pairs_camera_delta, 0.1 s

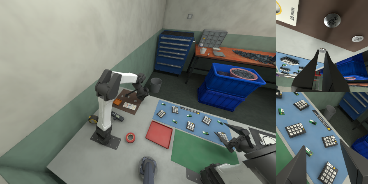R 483 214 536, -20 -26 95, 71 -70 -4, 75. L 35 68 814, 49 66 57, 13 -70 70, 15. Camera 647, 0 -72 -69

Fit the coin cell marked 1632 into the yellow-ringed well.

L: position x=-13 y=+2 z=-18 rotation rx=+0.4 ry=-3.9 rz=-3.6 grip=-2
